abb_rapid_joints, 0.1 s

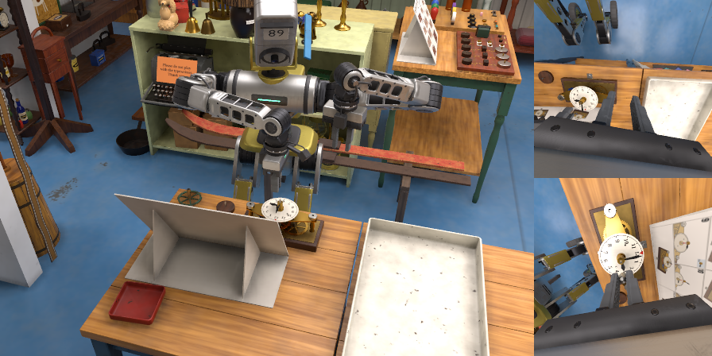R joints 113 -2 -100 73 -64 87 -12, 425 80 175, -1 0 -100, 100 -9 0, 13. L joints 125 61 -89 115 120 -110 45, 330 250 273, 0 0 -100, 26 96 0, 28. Torso joints 304. Base. Camera 1556 278 1049, -79 -16 -59, -19 98 0
T_ROB_R: MoveAbsJ [113.1,-2.5,-100.0,73.1,-64.5,87.0,-12.0], vmax, fine, tool0;
T_ROB_R: g_MoveTo 12.7;
T_ROB_L: MoveAbsJ [125.0,60.9,-88.6,115.4,120.3,-110.4,44.9], vmax, fine, tool0;
T_ROB_L: g_MoveTo 27.6;
Set_torso [303.9];
Set_base [0.0,0.0,0.0];

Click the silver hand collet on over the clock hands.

T_ROB_R: MoveAbsJ [111.5,-4.6,-100.8,72.1,-65.6,85.2,-11.3], vmax, fine, tool0;
T_ROB_R: g_MoveTo 0.0;
T_ROB_L: MoveAbsJ [124.9,60.8,-88.7,115.3,120.3,-110.6,45.0], vmax, fine, tool0;
